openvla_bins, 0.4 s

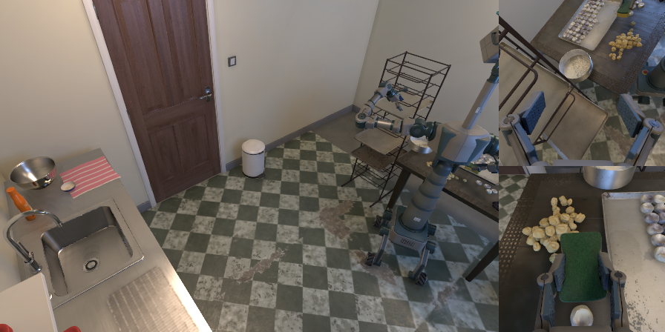R 1645 8 2135, -52 4 86, 77 -43 48, 45. L 1138 -454 2185, 76 52 39, -31 82 -49, 96. Base. Camera 2256, 0 -75 -66

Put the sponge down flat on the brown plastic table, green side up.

113 131 119 130 132 130 113 128 128 128 128 128 128 255 128 128 128
